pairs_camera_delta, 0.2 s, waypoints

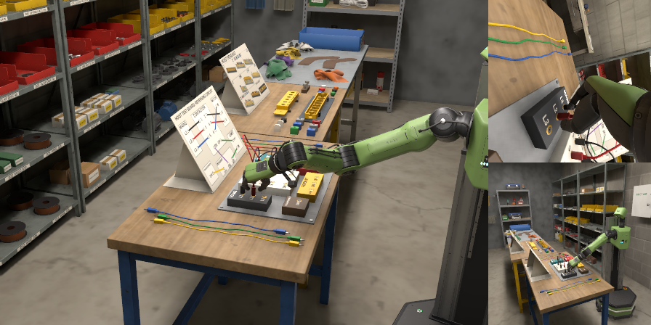R 33 83 1846, -7 51 86, -100 -6 -5, 13, tips 15 27 125, 15 67 125, 6 43 74, -10 40 66. Base. Camera 1676, 1 -92 -40

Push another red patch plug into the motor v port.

position x=+1 y=-7 z=-15 rotation rx=-2.0 ry=-0.1 rz=+0.1 grip=+1 thumb thumb_x=+0 thumb_y=+0 thumb_z=+0 index index_x=+0 index_y=+0 index_z=+0 middle middle_x=+0 middle_y=+0 middle_z=+1 ring ring_x=+0 ring_y=+0 ring_z=+0 | base forward=+0 left=+0 turn_left=+0.0
